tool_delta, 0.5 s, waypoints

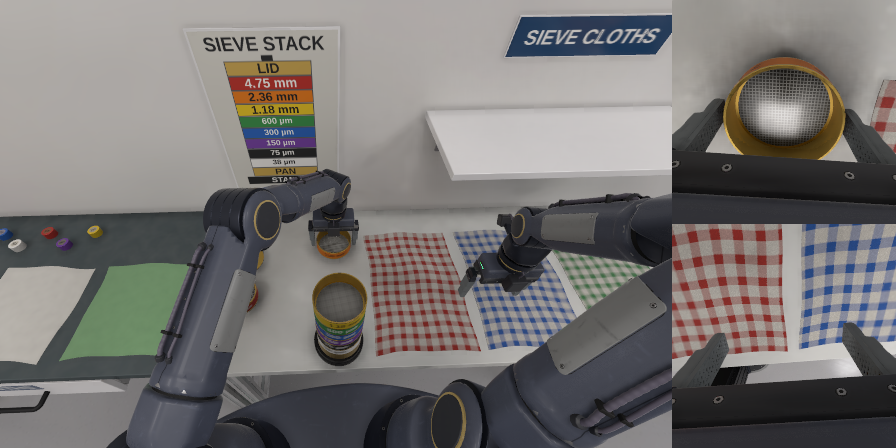R 346 619 321, 0 100 0, 100 0 3, 110. L -8 723 538, 0 100 0, 100 0 3, 110. Base. Head -6 50. Camera 751, 0 77 64, 100 0 0

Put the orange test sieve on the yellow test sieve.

L500500501500501500482
